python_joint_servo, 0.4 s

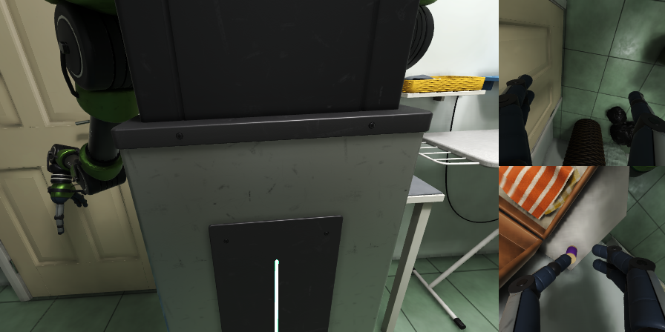R joints -30 47 67 -40 -97 -114, 684 48 886, 4 0 -100, -70 72 -3, 29, tips 0 -24 145, 12 22 146, -12 22 146. L joints 47 36 56 -28 -112 -48, 448 677 702, 11 11 -99, -99 -3 -12, 126, tips 0 75 145, 12 -74 147, -12 -74 147. Torso joints 494. Base. Camera -350 34 1200, 92 -5 -39, -7 -100 -4
right.servo_j([-0.529, 0.819, 1.162, -0.703, -1.702, -1.996])
right.gripper.move(0.029)
right.move_thumb(0.000, -0.024, 0.145)
right.move_index(0.012, 0.022, 0.146)
right.move_middle(-0.012, 0.022, 0.146)
left.servo_j([0.813, 0.634, 0.983, -0.494, -1.951, -0.845])
left.gripper.move(0.126)
left.move_thumb(0.000, 0.075, 0.145)
left.move_index(0.012, -0.074, 0.147)
left.move_middle(-0.012, -0.074, 0.147)
torso.move(0.494)
base.move(0.000, 0.000, 0.000)

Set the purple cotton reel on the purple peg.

right.servo_j([-0.505, 0.935, 0.894, -0.709, -1.597, -1.868])
left.servo_j([0.813, 0.634, 0.985, -0.494, -1.952, -0.846])
